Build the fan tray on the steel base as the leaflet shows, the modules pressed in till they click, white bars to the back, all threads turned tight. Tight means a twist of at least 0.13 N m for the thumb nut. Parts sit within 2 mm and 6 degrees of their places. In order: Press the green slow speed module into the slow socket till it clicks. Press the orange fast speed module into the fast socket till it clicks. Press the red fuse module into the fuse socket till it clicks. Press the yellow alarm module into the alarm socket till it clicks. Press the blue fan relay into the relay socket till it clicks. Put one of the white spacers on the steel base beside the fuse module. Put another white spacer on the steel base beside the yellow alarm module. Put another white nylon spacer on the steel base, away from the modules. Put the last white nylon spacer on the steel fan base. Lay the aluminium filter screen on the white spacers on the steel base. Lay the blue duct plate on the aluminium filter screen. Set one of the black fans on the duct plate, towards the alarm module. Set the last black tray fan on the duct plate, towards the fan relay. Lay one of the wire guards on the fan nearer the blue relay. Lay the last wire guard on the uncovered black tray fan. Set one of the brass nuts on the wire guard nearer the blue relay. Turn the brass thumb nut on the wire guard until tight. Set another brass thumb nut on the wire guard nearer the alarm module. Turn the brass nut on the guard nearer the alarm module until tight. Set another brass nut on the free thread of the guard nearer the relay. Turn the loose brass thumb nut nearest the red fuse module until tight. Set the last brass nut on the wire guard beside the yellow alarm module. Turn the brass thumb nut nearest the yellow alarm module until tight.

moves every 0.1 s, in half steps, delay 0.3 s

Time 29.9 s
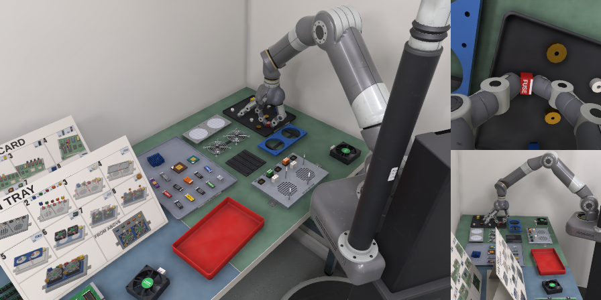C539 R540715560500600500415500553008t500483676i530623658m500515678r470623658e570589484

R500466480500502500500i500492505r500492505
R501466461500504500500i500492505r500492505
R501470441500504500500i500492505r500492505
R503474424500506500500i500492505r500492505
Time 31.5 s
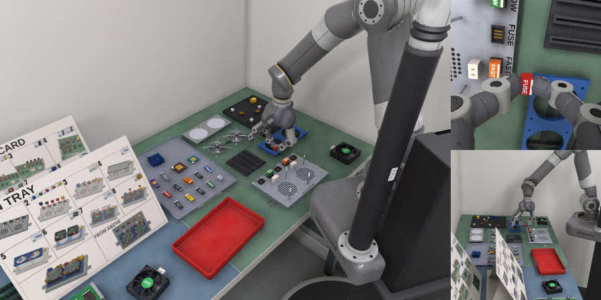C539 R541701500498600502425498567006t500485675i530594677m500514678r470594677e583562443

hold
R500500500
hold
R499502502
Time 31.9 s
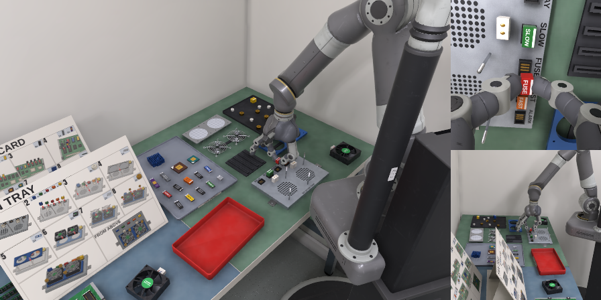C539 R541705490499600501427498569006t500485675i530594677m500514678r470594677e584561439

R500516500501502503500
R501528498502504505500
R500526500
R500516500
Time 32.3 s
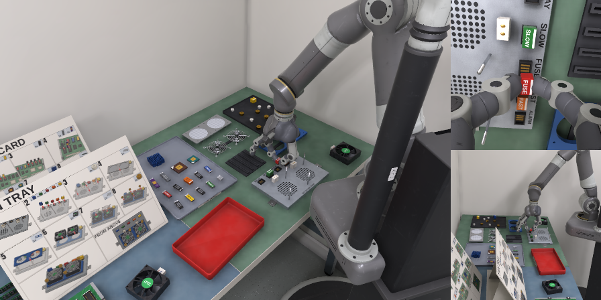C539 R541705490499600501427498569006t500485675i530594677m500514678r470594677e583561440

R500510500
R501508498
R500508500
R500508500
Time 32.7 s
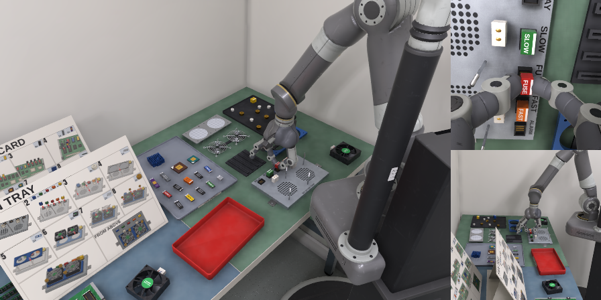C539 R541710490497600502429496570006t500485675i530594677m500514678r470594677e581562443

R500510500
R500516500
R500520500
R500526500
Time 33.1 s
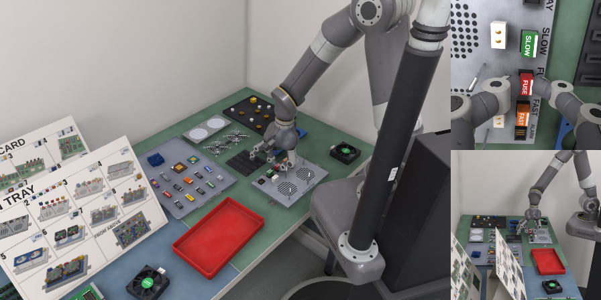C539 R541712489497600502428496570006t500485675i530594677m500514677r470594677e580562444

hold
hold
R499510502500500500500t500518492m500471486
R499498502t500506498m500489497
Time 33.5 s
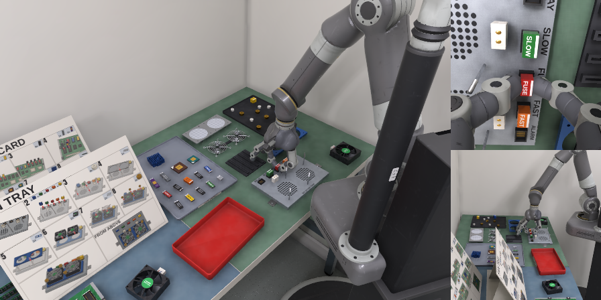C539 R541713489496600502429496570005t500485674i530594677m500514677r470594677e580563445

R500498500t500499500m500501500
Rt500499500m500502500
R500500500t500498499m500503499
R499494502t500498499
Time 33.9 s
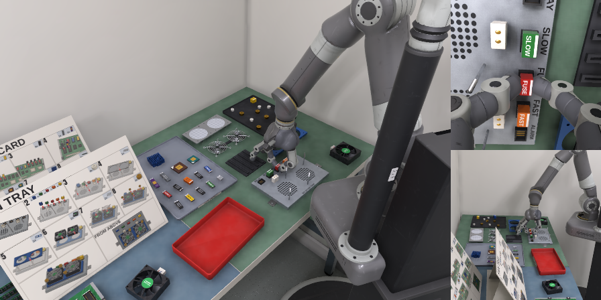C539 R541712489496600502429496570006t500484675i530594677m500514677r470594677e580563444

R499474502m500502500
R499452506t500496500i500504498m500504501r500504498
R495446535501500498500t500493501i500516491m500507501r500516491
R491452571504500497500t500493501i500520489r500517491
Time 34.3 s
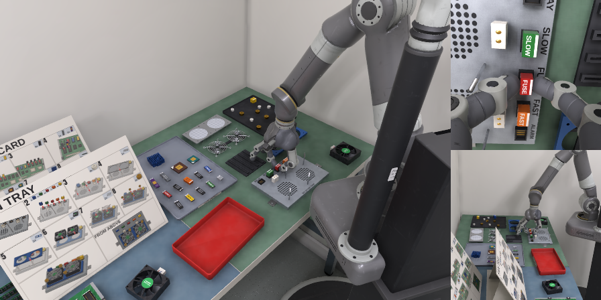C539 R541712490496600502429496570013t500481675i530594677m500517677r470594677e581562443

R485470599504500495500i500520488m500505500r500516490
R485484612504502495500t500497501i500514490r500515490e463520547
R484492619506502496500t500498501i500510492r500513490e458526553
R482494618506500496500
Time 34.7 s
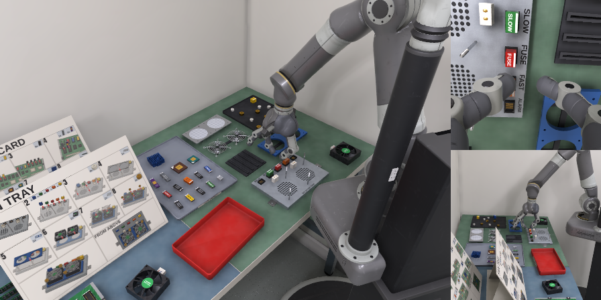C539 R541702495497600503429495570022t500477675i530603672m500522678r470603672e584561441

R485496617506500496500r500504497
R485500617508500497500i500503497r500505496
R482502618508500497500r500503497
R482504618507502499500
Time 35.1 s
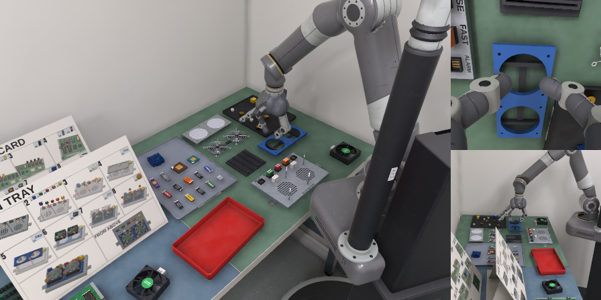C539 R537698520500600507429495570029t500473676i530620661m500525678r470622660e576567453

R482506618507502499500i500504497r500501499
R484506619508500497500
R483508616508500497500i500503497r500504496
R481510615508500497500i500501499r500503497
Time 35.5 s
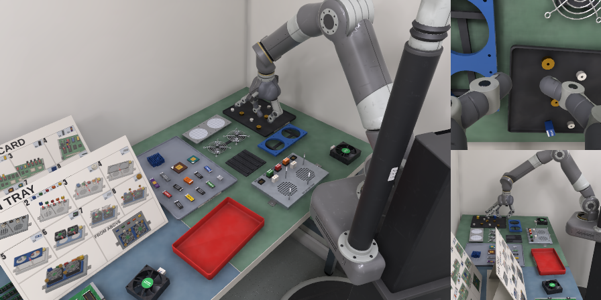C539 R534698547503599511429495570029t500473676i530622660m500525678r470623658e568577468

R484512614508500497500
R485514608507500499500
R486514595507500499500
R488516583507500499500
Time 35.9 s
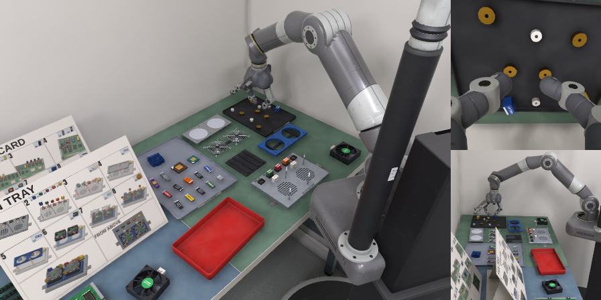C539 R530700576506599515429494571029t500473676i530625657m500525678r470622659e562593483

R490518568505500498500
R491522551504500500500
R495520535
R499510517
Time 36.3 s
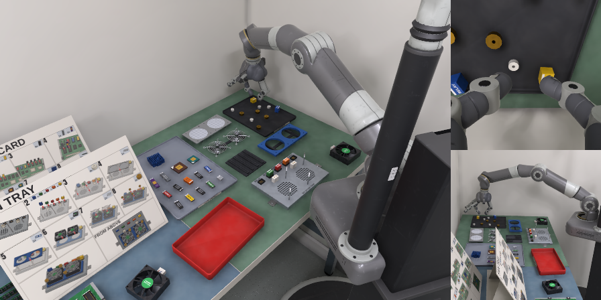C539 R527703598508598518429493571029t500473676i530625657m500525678r470622659e559614497

hold
hold
hold
R498512499
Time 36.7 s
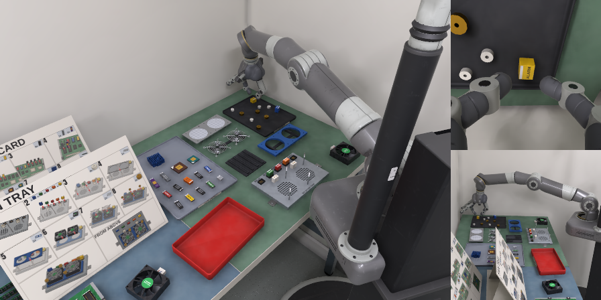C539 R526707606509598520430492570029t500473676i530625657m500525678r470622659e559628502

R500524500
R500530500501500498500
R500526500t500505500m500497500r500502498
R500516500m500496500
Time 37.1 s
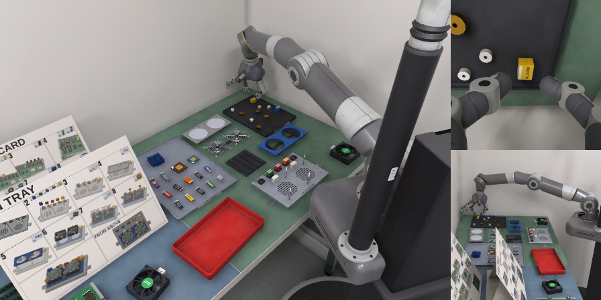C539 R526708606508598520429491570029t500473676i530625657m500525678r470622659e559628502

R502508501t500505500m500496500
Rt500505500m500496500r500503497
Rt500505500m500496500
Rt500505500m500496500
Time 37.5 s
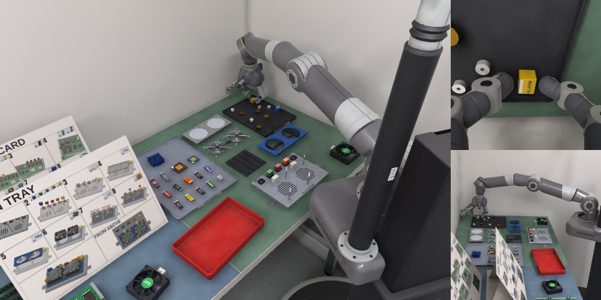C539 R526713606509597521429492570026t500474676i530625657m500524678r470622660e559630502

Rt500505500m500496500
R500500500t500505498i500499501m500493497r500503497
R500498500t500514494i500493506m500478491r500500499
R500492500t500522489m500465482r500497503
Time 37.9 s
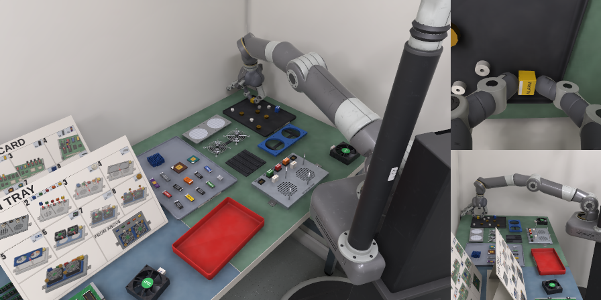C539 R526714606509597521429492570016t500480676i530625657m500520678r470621660e559630503

R501482498t500524488i500492506m500463480r500494504
R502472490500508500500t500525488i500492506m500462480r500494504
R505468480500516500500i500492506r500493505
R510472469500528500500i500492505r500492505
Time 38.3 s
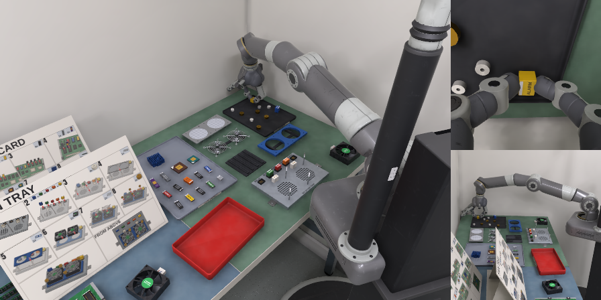C539 R526713606509597521429492570012t500483676i530620661m500518677r470617663e559630502

R513474458500538500500i500492505r500492505
R516476448500546500500i500492505r500493504
R519478440500552500500i500492505r500493504
R519480436498558499500i500492505r500494503
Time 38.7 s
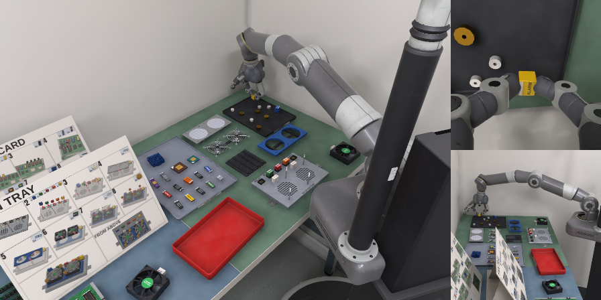C539 R527707602511597520439491579011t500483675i530611668m500517677r470610669e558622499

R520482434498560499500
R521484432500562500500i500496502r500496502
R521486431500562500500
R521486431498560499500r500497501e484470464
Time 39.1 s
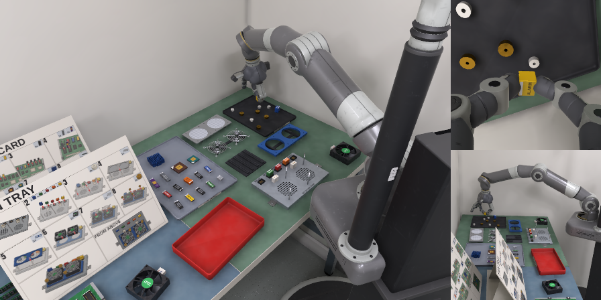C539 R531702589518597514474491596011t500483675i530601674m500517677r470601674e555609491

R521488432498560499500e486472465
R521490432498562499500i500499500r500498501e491472467
R522490433498562499500e495474469
R522492433498562499500e496472467
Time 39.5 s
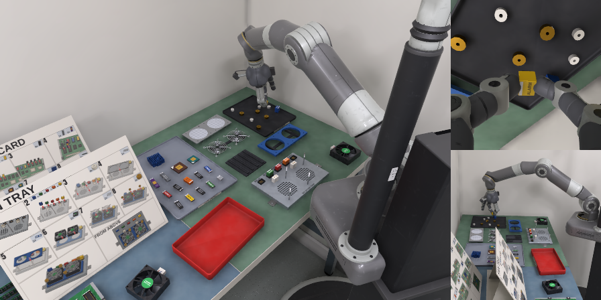C539 R536699574522597505521490597011t500483675i530597676m500517677r470597676e552600482

R522492433498560499500i500498500
R522492433498560499500
R523494431498562499500
R521496432498562499500
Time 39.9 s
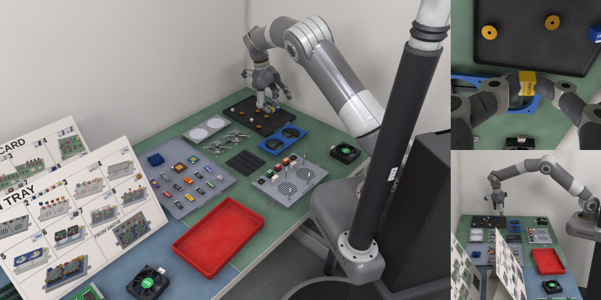C539 R540697560522597496559490580011t500483675i530596676m500517677r470595676e550593474

R522496433498560499500
R522498433498560499500
R523500431500560500500
R523502431500560500500
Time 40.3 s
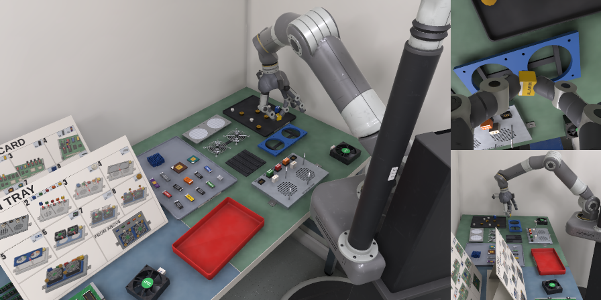C539 R546695543517597485592490538011t500483675i530594676m500517677r470595677e551585466

R523502431498560499500
R524506434498560499500
R524510434498560499500
R522516433498558499500
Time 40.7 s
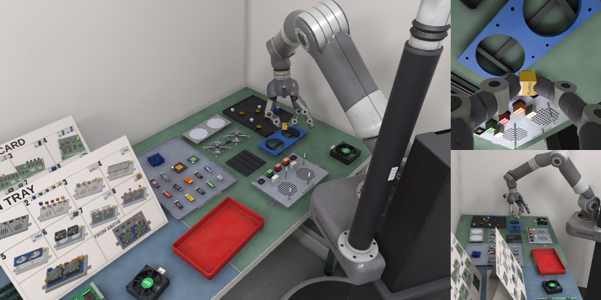C539 R550695527508598479599491492011t500483675i530594676m500517677r470595677e554578456

R521524441498552499500e506486468
R515532458500538500500e495498482
R509534476500522500500
R505522489
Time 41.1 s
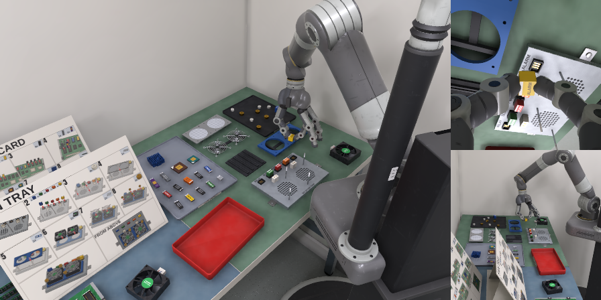C539 R555697514499597477587490452011t500483675i530594676m500517677r470595677e558572448

R501506498
hold
hold
R500516500500502500500
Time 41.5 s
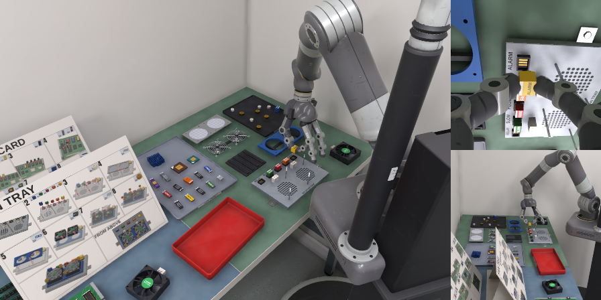C539 R557704506493597478572490432011t500483675i530594676m500517677r470595677e556572446

R498528499501502503500
R497526501
R500514500
R502508501
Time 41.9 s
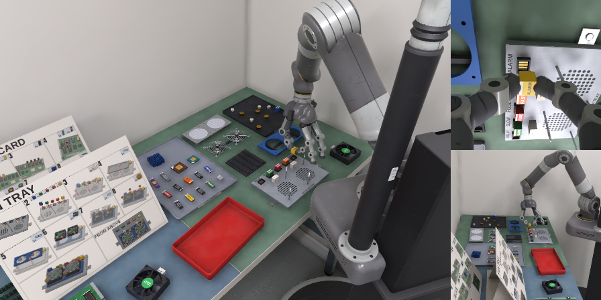C539 R557706506492597478572490431011t500483675i530594676m500517677r470595677e556573446

R500508500
R499508502
R500506500
R500510500
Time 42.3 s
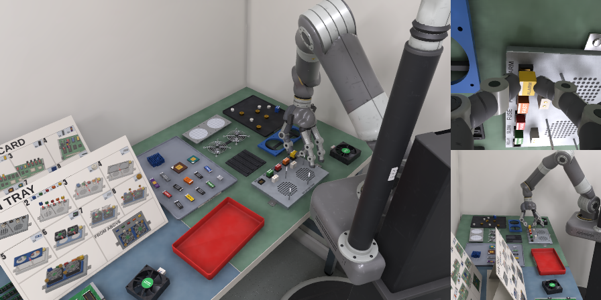C539 R557709506492597479572491431011t500483675i530594676m500517677r470595677e554575449

R500514500
R500520500
R500524500
hold
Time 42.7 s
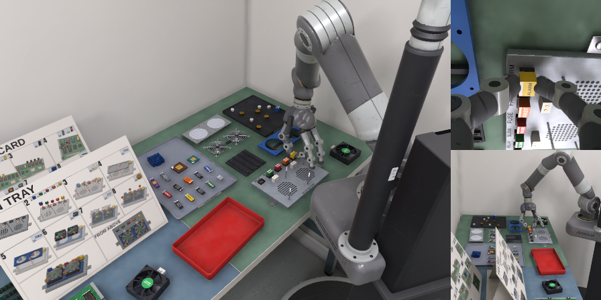C539 R557711506491597479572492431011t500483675i530594676m500518677r470595677e553576450

hold
R501508498t500518492m500470487
R501498498t500506498m500489497
R500498500t500499500m500501500
Rt500498500m500502500
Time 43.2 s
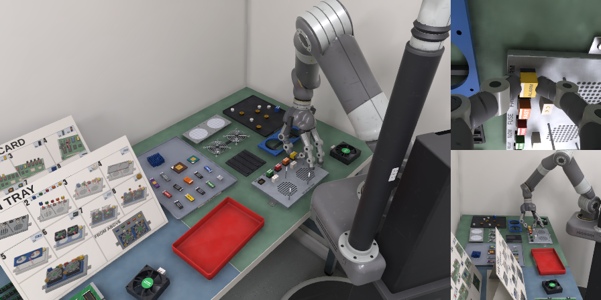C539 R557712506491597479572492431011t500484674i530594676m500518677r470595677e553576450

Rt500498499m500502499
R501496498t500498499m500502499
R501474498t500496500i500504498m500502500r500504498
R499446502m500503500
